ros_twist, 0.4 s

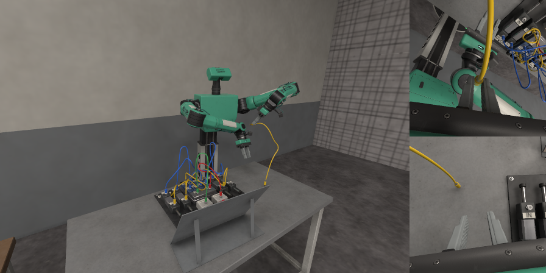R 481 76 196, 48 11 -87, 37 -92 9, 32. L 485 110 435, -42 -40 -81, 69 -72 0, 12. Base. Camera 1556 -603 706, -91 31 -29, 32 95 1

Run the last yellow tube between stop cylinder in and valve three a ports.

right_twist: {linear: {x: 0.049, y: 0.164, z: -0.137}, angular: {x: 0.12, y: -0.26, z: 0.03}}
right_gripper: {position: 0.032}
left_twist: {linear: {x: 0.000, y: 0.002, z: 0.000}, angular: {x: 0.00, y: 0.00, z: 0.00}}
left_gripper: {position: 0.000}
cmd_vel: {linear: {x: 0.000, y: 0.000}, angular: {z: 0.000}}
